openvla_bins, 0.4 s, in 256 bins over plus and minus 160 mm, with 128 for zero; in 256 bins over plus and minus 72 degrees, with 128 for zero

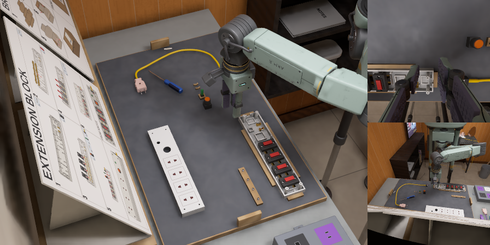R 131 -43 1383, 3 65 76, -34 -70 62, 30. Base. Camera 1124, -2 -65 -76

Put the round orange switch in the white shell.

83 93 160 128 128 128 75 128 128 128
